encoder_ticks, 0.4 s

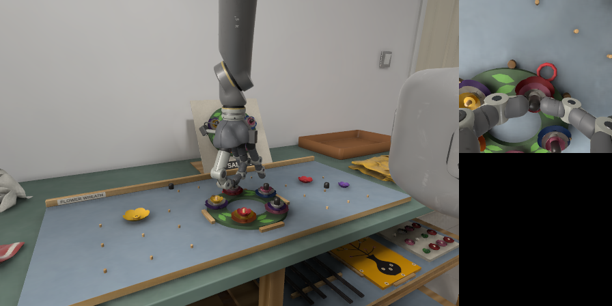R joints -13 54 -25 99 27 41 25, 614 -63 55, 0 0 -100, 34 -94 0, 12, tips 0 -20 158, 30 106 170, 0 15 161, -30 110 169. Torso joints 812. Base. Camera 79 352 327, 77 -58 -27, -60 -80 0
1901,2667,1760,3173,2351,2515,2337,12,0,-20,158,30,106,170,0,15,161,-30,110,169,812,0,0,2048

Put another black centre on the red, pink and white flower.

1901,2666,1760,3174,2351,2515,2337,25,0,-26,158,30,114,165,0,23,161,-30,117,164,812,0,0,2048
